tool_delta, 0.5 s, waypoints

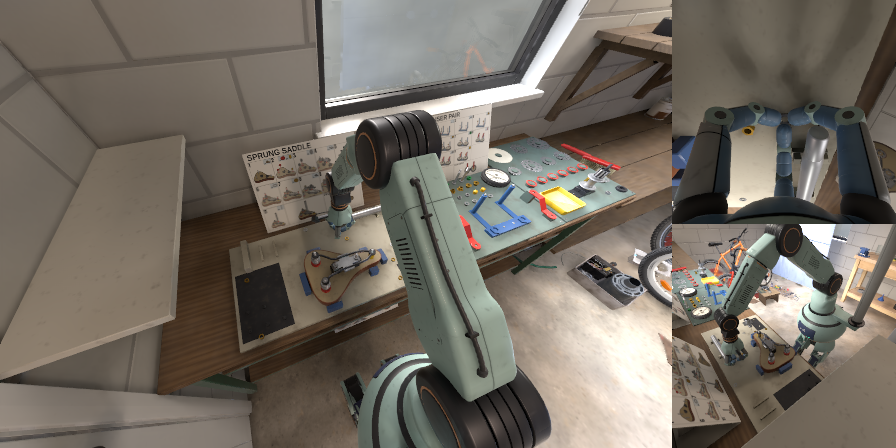R 13 697 529, 0 100 0, 15 0 99, 10, tips 0 -12 132, 12 7 133, -11 6 133. Base. Head -22 51. Camera 709, 0 77 63, 100 0 0

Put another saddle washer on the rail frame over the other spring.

R503491484501500500490t500502499i497498497m503498497 B500501500 E500500
